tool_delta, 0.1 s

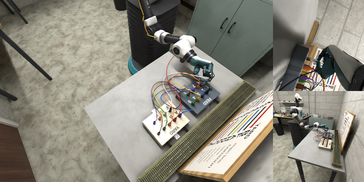R 316 611 367, 0 27 -96, 99 -13 -4, 0, tips 17 38 106, 19 53 108, 7 45 63, -11 43 56, -22 42 51. Base. Camera 694, -4 88 47, 100 5 0

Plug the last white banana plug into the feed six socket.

R504499499500500500500t502506497i501494496m500500500r500500500l500500500 B500500500
